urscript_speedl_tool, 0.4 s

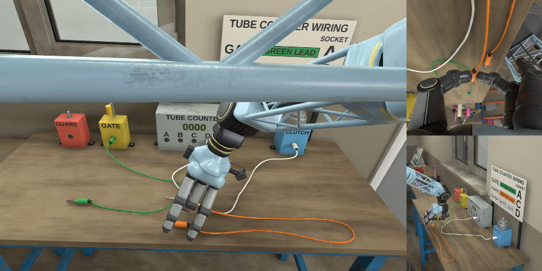R -29 485 440, -43 90 -7, -4 -9 -99, 7, tips 0 -16 159, 30 96 175, 0 14 160, -30 100 174. Base. Camera 1342, 2 54 84, 100 -4 0

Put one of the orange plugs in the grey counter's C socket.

speedl(in_tool([-0.001, -0.006, -0.001, 0.02, 0.00, 0.04]), a=5)
rq_move(255)
set_thumb([0.000, -0.003, 0.000])
set_index([0.000, -0.005, 0.003])
set_middle([0.000, 0.000, 0.000])
set_ring([0.000, -0.004, 0.003])
set_base([0.000, 0.000, 0.000])
